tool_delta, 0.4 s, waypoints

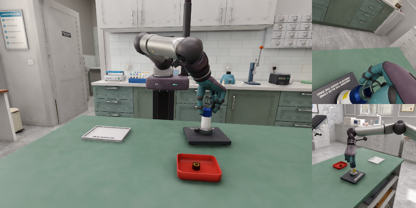R 192 175 597, 0 100 0, 86 0 51, 44, tips 15 17 124, 24 76 126, 6 77 125, -10 40 66, -22 39 59. Camera 1131, 0 25 97, 100 -1 0

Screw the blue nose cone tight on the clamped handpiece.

R500500500500501498495t500506500i500497500m500494500r500500500l500500500
